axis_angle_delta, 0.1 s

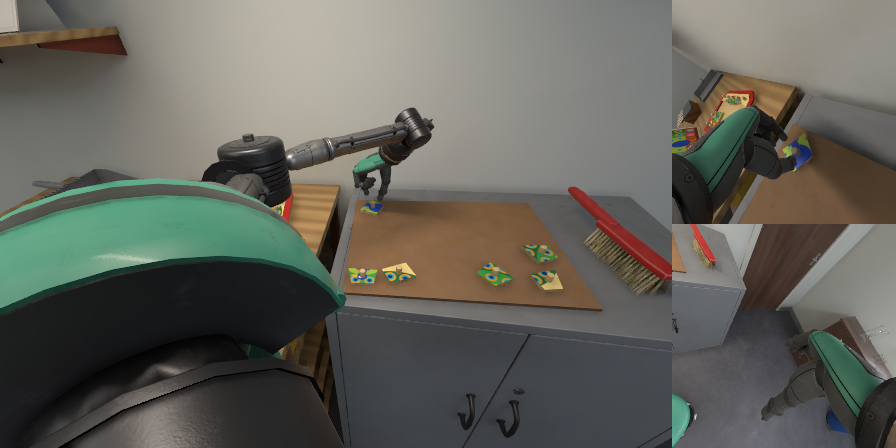R 320 -300 1205, 0 0 -100, 100 0 0, 96, tips 15 -12 123, 21 106 124, 4 106 125, -13 107 122, -28 104 102. L 469 610 960, 0 1 -100, 32 -95 -1, 15, tips 15 -26 125, 15 -68 125, 7 -44 74, -10 -40 66, -21 -39 59. Base. Head 60 35. Camera 79 77 1359, 36 71 -60, 86 -50 -7

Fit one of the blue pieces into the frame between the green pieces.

right position: 0.0 0.0 0.0; thumb: 0.0 0.0 0.0; index: 0.0 0.0 0.0; ring: 0.0 0.0 0.0
left position: 0.0 0.0 -0.4; rotation: 0.02 -0.70 -0.71 0.1; thumb: 0.0 0.0 0.0; index: 0.0 0.1 0.0; middle: -0.1 0.0 0.0; ring: 0.0 0.0 0.0; little: 0.0 0.0 0.0
base: 0.0 0.0 0.0
head: -0.1 0.0
